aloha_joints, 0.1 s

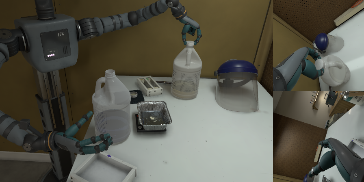R joints 62 45 -95 74 -119 -41 -58, 571 -92 209, 15 93 34, 98 -11 -15, 96, tips 15 -13 123, 21 106 124, 4 106 125, -13 107 122, -28 104 102. L joints 122 85 -97 78 61 -88 39, 398 583 303, -1 2 -100, -61 -80 -1, 34, tips 16 -23 124, 23 -72 125, 6 -72 125, -10 -43 56, -22 -42 51. Torso joints 789. Camera 1076 -379 643, -66 58 -48, 66 75 1
[2.133, 1.488, -1.686, 1.365, 1.063, -1.533, 0.679, 0.36, 0.016, -0.023, 0.124, 0.023, -0.072, 0.125, 0.006, -0.072, 0.125, -0.010, -0.043, 0.056, -0.022, -0.042, 0.051, 1.087, 0.790, -1.663, 1.297, -2.070, -0.711, -1.004, 1.00, 0.015, -0.013, 0.123, 0.021, 0.106, 0.124, 0.004, 0.106, 0.125, -0.013, 0.107, 0.122, -0.028, 0.104, 0.102, 0.789]

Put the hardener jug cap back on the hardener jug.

[2.118, 1.544, -1.637, 1.279, 1.290, -1.394, 0.187, 0.20, 0.018, -0.055, 0.113, 0.021, -0.055, 0.121, 0.006, -0.057, 0.120, -0.010, -0.043, 0.056, -0.021, -0.041, 0.051, 1.088, 0.787, -1.664, 1.294, -2.071, -0.710, -1.002, 1.00, 0.015, -0.012, 0.123, 0.021, 0.105, 0.124, 0.004, 0.106, 0.125, -0.013, 0.106, 0.122, -0.028, 0.104, 0.102, 0.789]
